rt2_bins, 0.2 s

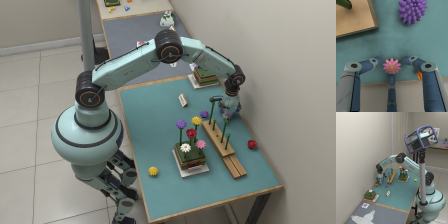R 597 95 876, 0 0 -100, 34 94 0, 51, tips 0 -33 146, 29 17 146, -29 17 146. Base. Camera 316 -913 1944, -1 69 -72, 100 1 -1

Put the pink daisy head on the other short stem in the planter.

0 128 128 128 128 128 128 177 128 130 128 126 127 128 130 127 128 128 128 128
